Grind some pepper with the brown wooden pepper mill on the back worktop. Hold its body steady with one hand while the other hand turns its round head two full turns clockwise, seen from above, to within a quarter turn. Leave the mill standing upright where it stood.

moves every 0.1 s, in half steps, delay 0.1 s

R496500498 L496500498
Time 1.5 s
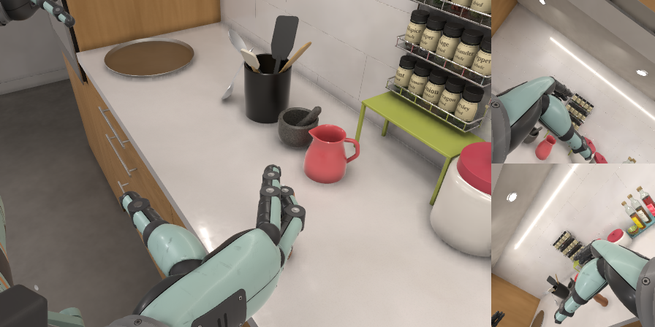C539 R492558311475513596597504525096t515488623i521606624m504606625r487607622e488625223 L439553420593516467463532413096t515512623i521394624m504394625r487393622e341603463

R501508503498500499500 L507502494502500505500
R509522513496498498500 L523506488505500513500
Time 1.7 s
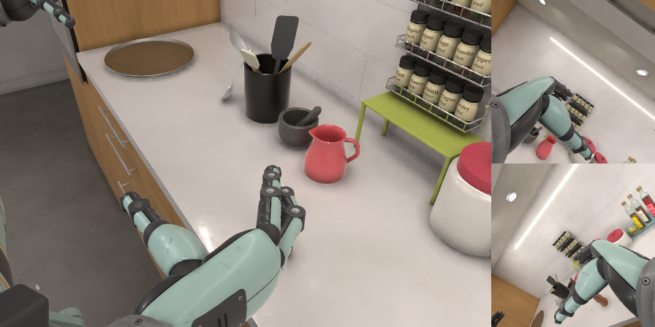C539 R492558311475513596597504525096t515488623i521606624m504606625r487607622e488625223 L439553420593516467463531413096t515512623i521394624m504394625r487393622e341603463

R521538527495498498500 L542514484506498520500
R530550536493498497500 L557520480507498527500
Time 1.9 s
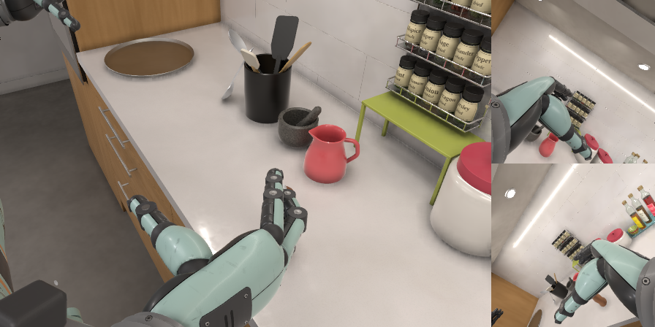C539 R494561314474515595597503526096t515488623i521606624m504606625r487607622e489626224 L442554419592523467461531413096t515512623i521394624m504394625r487393622e346601464

R533562544493496497500 L569526474510498531500
R535570549493496497500 L577530471510498531500
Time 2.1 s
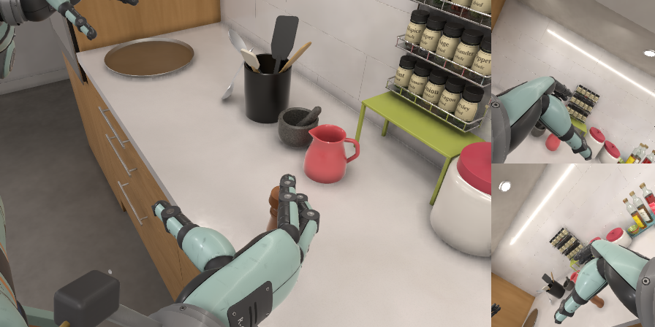C539 R498567318474518595596503526096t515488623i521606624m504606625r487607622e489630226 L449557417589534469459529414096t515512623i521394624m504394625r487393622e357597466

R536574551491498496500 L579534470510498531500
R536574551491498496500 L579536470510498531500
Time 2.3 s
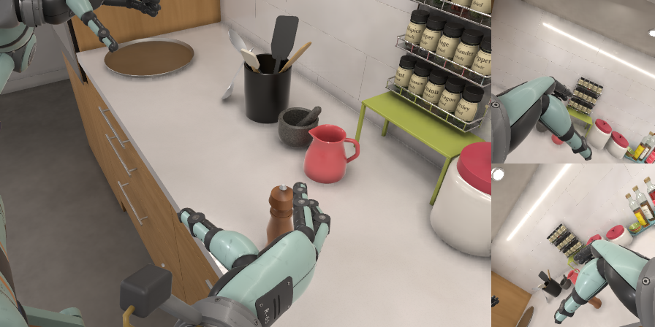C539 R502575324473521594596503528096t515488623i521606624m504606625r487607622e490635229 L458562414584545471456527414096t515512623i521394624m504394625r487393622e369593465

R534572551493498497500 L579538470510496531500
R533574552493498497500 L579538470510496531500e594478472
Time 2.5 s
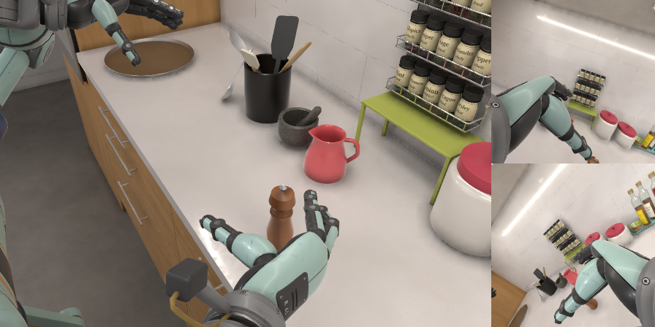C539 R507584330472525593596502528096t515488623i521606624m504606625r487607622e490639230 L467566411578556473453525415096t515512623i521394624m504394625r487393622e381589463

R533574552491498496500 L579540472510498531500
R535576553491498496500 L579542472510498531500
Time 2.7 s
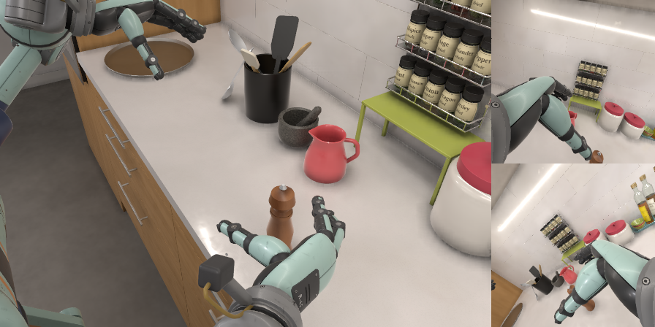C539 R511592336471528592596502529096t515488623i521606624m504606625r487607622e490642232 L476571408571566477452522415096t515512623i521394624m504394625r487393622e391586460

R533574552493498497500 L577544471510498531500
R531576552493498497500 L577546471510498531500
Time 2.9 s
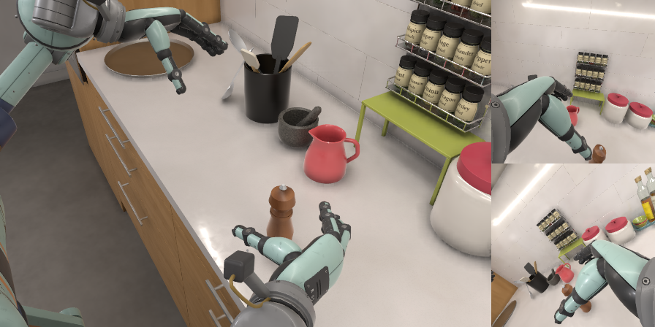C539 R515601343471532590595501530096t515488623i521606624m504606625r487607622e491646235 L485577406563575480450519416096t515512623i521394624m504394625r487393622e399583456

R531576552491498496500 L576548473510498531500
R529576553491498496500 L574552472510498531500
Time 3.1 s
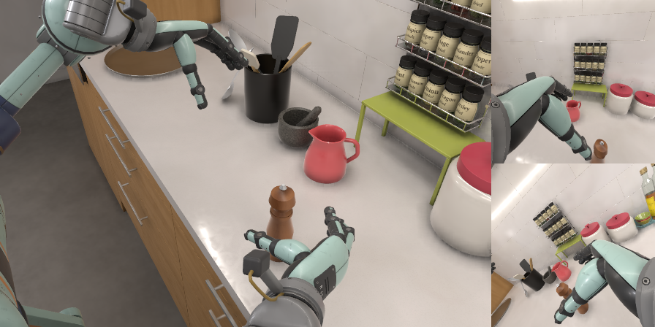C539 R518610349470535589595501531096t515488623i521606624m504606625r487607622e491649238 L493582403553583483448516416096t515512623i521394624m504394625r487393622e408582451

R526576554491498496500 L572556473510498531500
R523578555493498497500e506542560 L569560474510498531500
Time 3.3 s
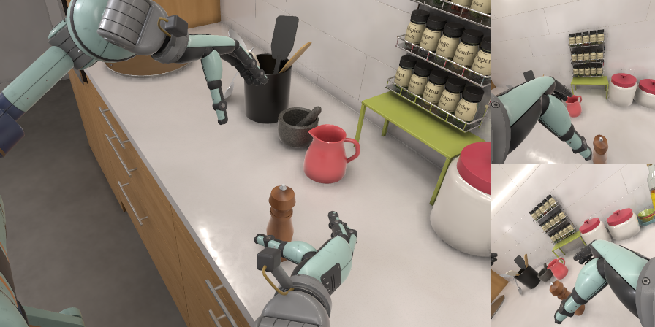C539 R522618355470538587595501532096t515488623i521606624m504606625r487607622e492653242 L501588401542590487447513416096t515512623i521394624m504394625r487393622e416581445

R522576554493498497500e503542561 L564562476508498530500
R517578554491500496500 L558568478508498530500e557500438
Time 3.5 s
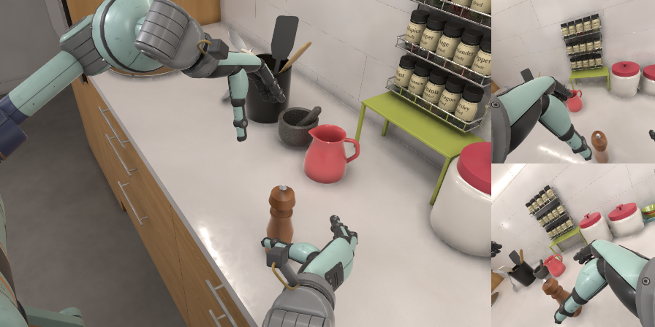C539 R525627361469541586594501533096t515488623i521606624m504606625r487607622e492657247 L508595398531594490446509416096t515512623i521394624m504394625r487393622e424581439

R510574551492500494500 L548572482511498529500e548496438
R503566546494498495500 L534564487511498529500
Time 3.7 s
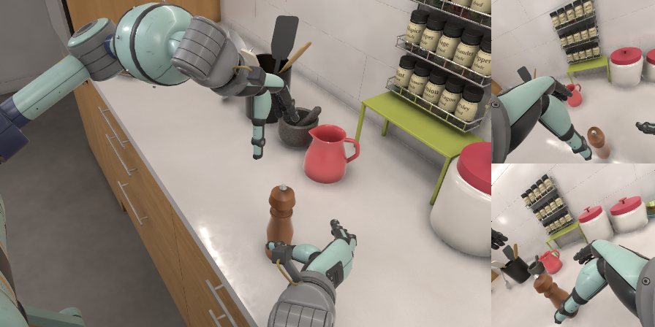C539 R527636367470545584594501533096t515488623i521606624m504606625r487607622e491660252 L515604396520598493446505416096t515512623i521394624m504394625r487393622e430580433

R499554537493498497500 L520556489510498526500e541514448
R495540526493498497500 L510546493507498523500e531506457
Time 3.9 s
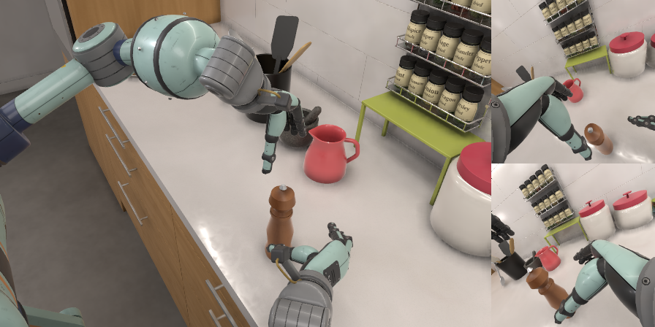C539 R527644372470548583594500535096t515488623i521606624m504606625r487607622e491664255 L518611395508600497446502416096t515512623i521394624m504394625r487393622e434580427

R494522513 L502526496503498512500e517502473
R496508505
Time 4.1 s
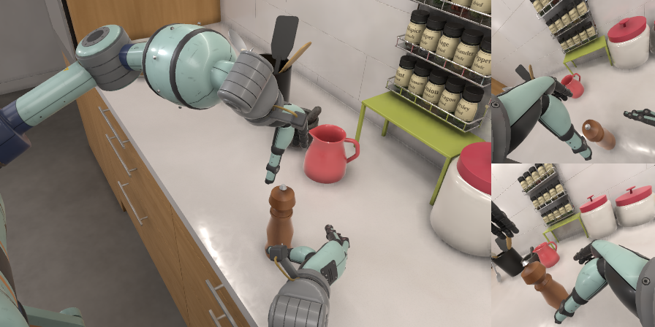C539 R527648374469550581594500535096t515488623i521606624m504606625r487607622e491665258 L519615395501600500447500415096t515512623i521394624m504394625r487393622e437580422

L495498498500500500500
R496496498
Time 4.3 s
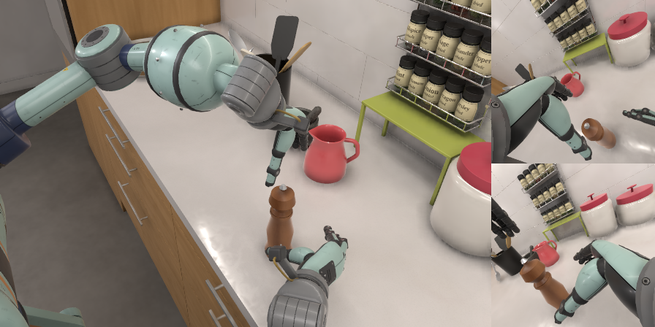C539 R527648375469550581594500535096t515488623i521606624m504606625r487607622e490666258 L519616395500600500447500415096t515512623i521394624m504394625r487393622e437579421

hold
hold
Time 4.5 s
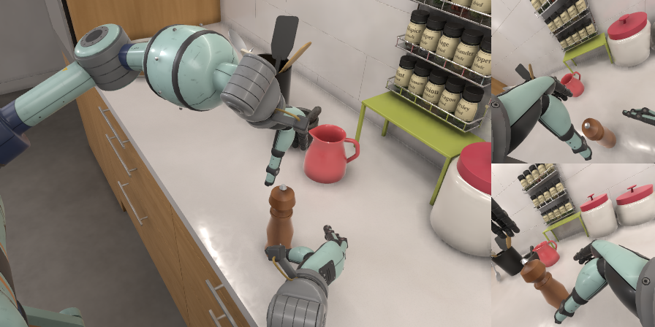C539 R527648375470550581594500535096t515488623i521606624m504606625r487607622e490666258 L518616395500600500447500415096t515512623i521394624m504394625r487393622e437579421

hold
R495496496 L495498498
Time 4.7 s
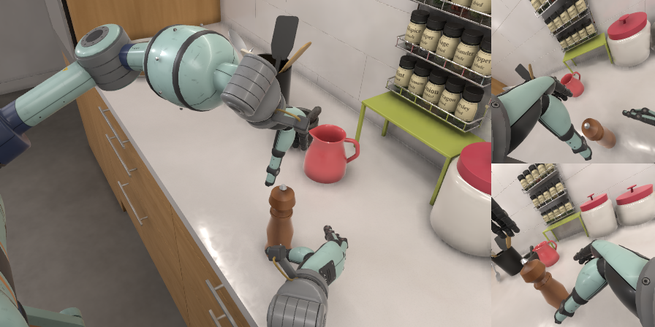C539 R527648375470550581594500535096t515488623i521606624m504606625r487607622e490666258 L519616395500600500447500415096t515512623i521394624m504394625r487393622e437579421

hold
hold
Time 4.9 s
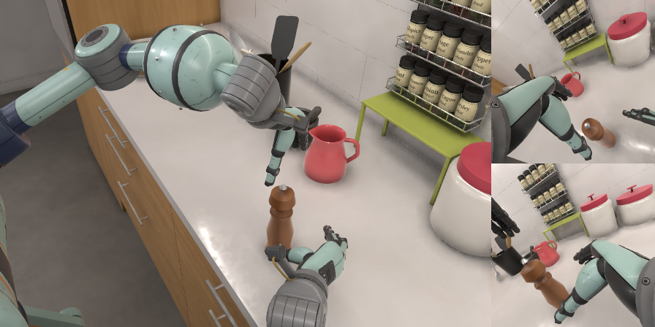C539 R526648375470550581594500535096t515488623i521606624m504606625r487607622e490666258 L518616395500600500447500415096t515512623i521394624m504394625r487393622e437579421

hold
R494504508t500502501i500498501m500498500r500498500 L495506498500490500500t500498501i500502501m500502500r500502500
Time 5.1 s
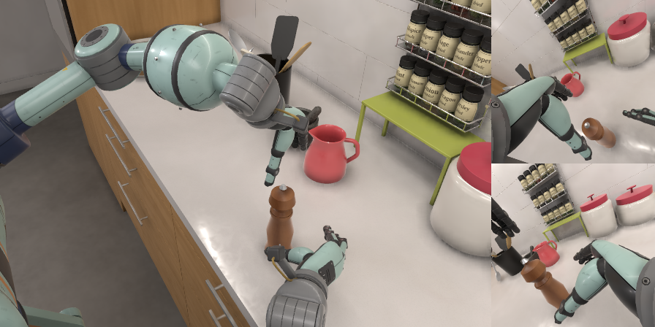C539 R526648374470550581594500535096t515488623i521606624m504606625r487607622e490666258 L518616395500600500447500415096t515512623i521394624m504394625r487393622e437579421

R489510519t500505501i500495501m500495500r500495500 L493514497500480500500t500495501i500505501m500506500r500506500e517506477
R486514531t500504501 L493522497500472500500t500492501i500508501m500509500r500509500e519502469
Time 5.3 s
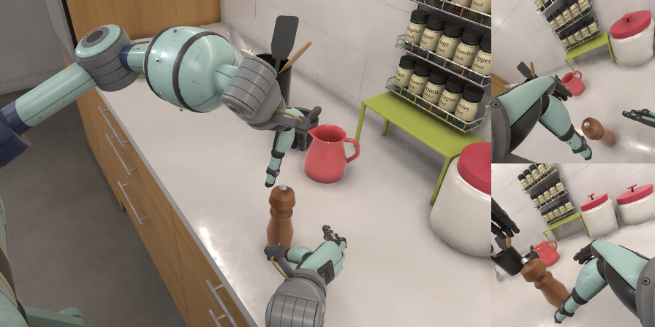C539 R526649376470550581594500535096t515489623i521605625m504605625r487606622e490666259 L518617395500600500451500413096t515511623i521395625m504395625r487394622e437579421

R483518536t500504501i500495501m500495500r500495500 L495524498501468498500t500490501i500510501m500510500r500510500e522508466
R483520536t500506500i500495500m500495500r500495500 L495530498500466500500t500489500i500510500m500511500r500511500e526514463
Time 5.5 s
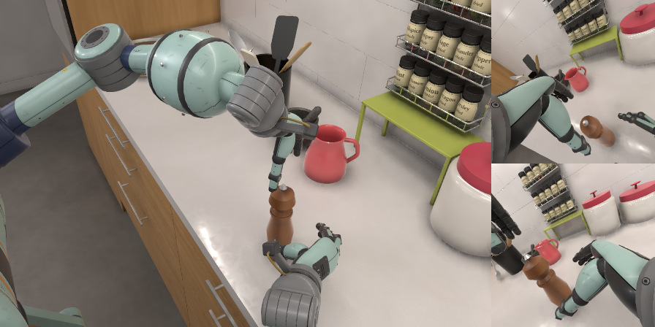C539 R525651380470550581594500535094t515492624i521601625m504602625r488602622e490667262 L518619395500600500461500408090t515506624i521401626m504401625r488400622e438578419

R483522536i500495500m500495500r500495500 L495530498500466500500t500489500i500511500m500511500r500511500e526518463
R483522536i500496500m500495500r500495500 L496526498500466500500t500496500i500501500m500501500r500505500
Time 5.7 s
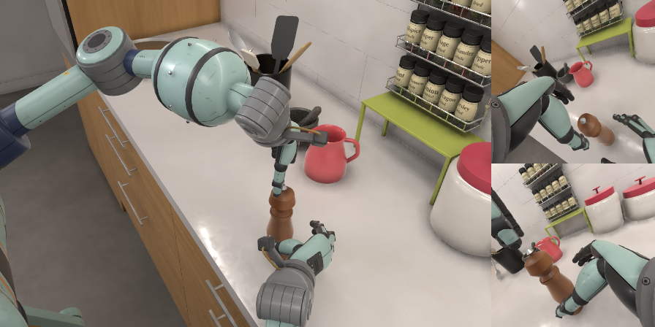C539 R523653384469550581594500535087t515496625i521597626m504599625r488599622e489669265 L518623395500600500473500404076t515499625i521408626m504407625r488407622e440578416

R482522536t500504500i500496500m500495500r500495500 L496528498500466500500t500484500i500508500m500505500r500504500
R486518531t500506500i500496500m500495500r500495500 L496528498500466500500t500498500i500501500m500502500
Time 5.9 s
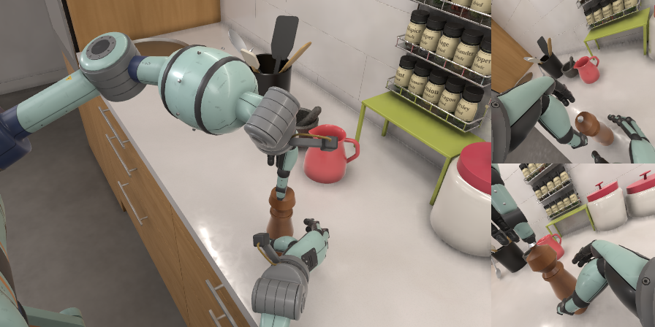C539 R521656388470550581594500535082t515498624i521595626m504596625r488596622e489672269 L518626395500600500486500401070t515495625i521410626m504410625r488411622e441580413

R488516527t500506500i500496500m500495500r500495500 L495530498500466500500t500499500i500503500m500504500r500502500
R489510519t500505500i500496500m500495500r500495500 L495530498500466500500m500502500
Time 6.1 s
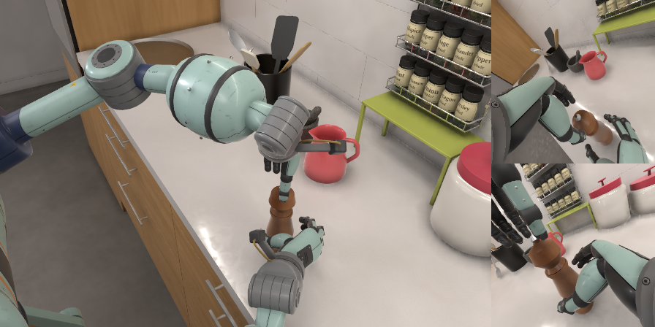C539 R520658391469550581594500535076t515502624i521592626m504593625r488593622e488673272 L518629395500600500499500400060t515489625i521414626m504413625r488412622e443582410

R492506512t500505500i500496500m500495500r500495500 L494528499500466500500
R493504506t500505500i500496500m500495500r500495500 L495524498500466500500i500501500e524530458
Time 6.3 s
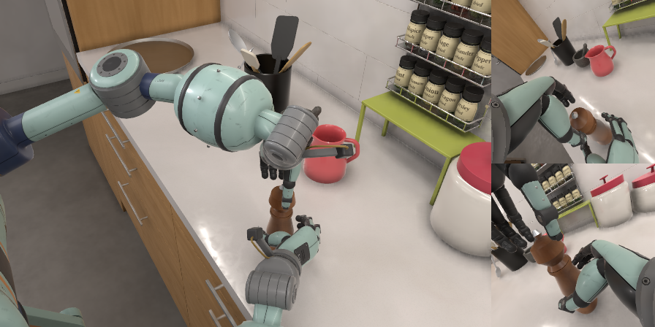C539 R520659393470550581594500535070t515504624i521590626m504590625r488590622e487674274 L518632395500600500512500401064t515492625i521413626m504413625r488413622e445585408

Rt500505500i500496500m500495500r500495500 L495520498500466500500e520520452
Rt500505500i500496500m500495500r500495500 L492516499502466501500e519514445
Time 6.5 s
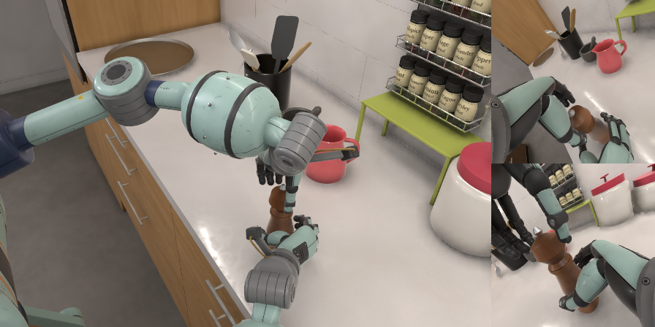C539 R519660394470550581594500535064t515508624i521587626m504587625r488587622e487674275 L518635395500600500525500403064t515492625i521414626m504414625r488413622e447587405

Rt500505500i500496500m500495500r500495500 L492512499500466500500e517514444
Rt500505500i500496500m500495500r500495500 L494504499501472498500e515514448
